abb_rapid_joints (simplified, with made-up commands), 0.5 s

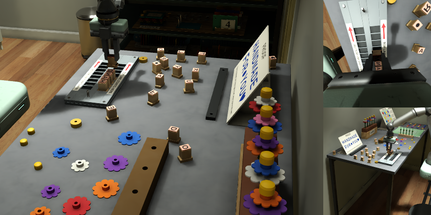R joints -36 16 -11 107 3 58 114, 454 209 87, 0 0 -100, 100 0 0, 23. Torso joints 539. Base. Camera 925 -948 668, -22 82 -53, 97 24 -3
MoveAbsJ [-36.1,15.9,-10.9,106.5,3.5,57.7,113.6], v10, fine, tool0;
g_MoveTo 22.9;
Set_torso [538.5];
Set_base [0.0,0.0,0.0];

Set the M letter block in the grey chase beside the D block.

MoveAbsJ [-35.7,18.7,-10.6,109.3,4.2,52.4,113.0], v80, fine, tool0;
g_MoveTo 0.0;
